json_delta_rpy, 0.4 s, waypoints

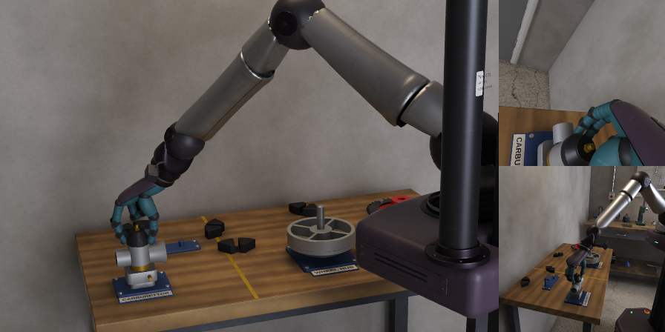R 653 295 931, -1 -1 -100, 80 60 -1, 40, tips 13 19 124, 24 74 125, 6 74 124, -10 42 57, -22 41 51. Camera -779 991 1563, 79 -54 -30, -57 -82 -4

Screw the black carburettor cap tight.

{"arm": {"position": {"x": 0.6, "y": -1.2, "z": -1.1}, "rotation": {"roll": 0.1, "pitch": -0.3, "yaw": -41.2}, "grip": 0.26, "thumb": {"thumb_x": 5.3, "thumb_y": 19.4, "thumb_z": -4.0}, "index": {"index_x": -1.2, "index_y": -7.7, "index_z": -1.8}, "middle": {"middle_x": 0.0, "middle_y": -7.0, "middle_z": -1.7}, "ring": {"ring_x": 0.1, "ring_y": 1.0, "ring_z": -1.0}, "little": {"little_x": 0.6, "little_y": -0.7, "little_z": 0.5}}}
